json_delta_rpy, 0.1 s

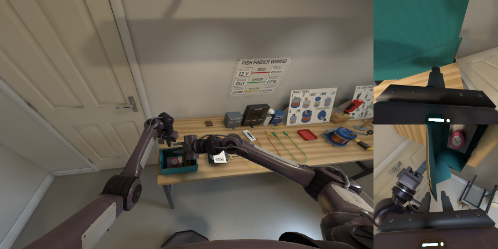R 512 1 248, 38 77 -52, -80 0 -60, 25. L 616 42 146, 2 0 -100, 40 92 0, 0. Base. Camera 138 -11 783, 71 -8 -70, -12 -99 0

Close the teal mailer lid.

{"right": {"grip": 0.03}}
